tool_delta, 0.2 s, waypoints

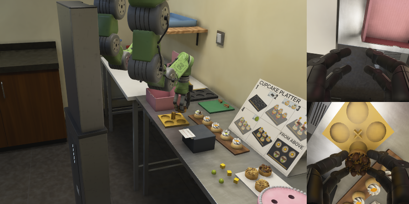R 160 630 1373, 0 100 0, 48 0 88, 31, tips 18 -24 146, 18 24 146, -18 24 146, -18 -25 146. L -60 579 1684, 0 100 0, 45 0 -90, 24, tips 18 20 147, 18 -20 147, -18 -20 147, -18 20 146. Base. Camera 724, 1 40 92, 100 -2 0

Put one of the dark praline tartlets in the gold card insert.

R499500528500500498485t500505499i501493498m501493498r501507498 L500500500500500500501t500500500i500500500m500500500r500500500 B500500500
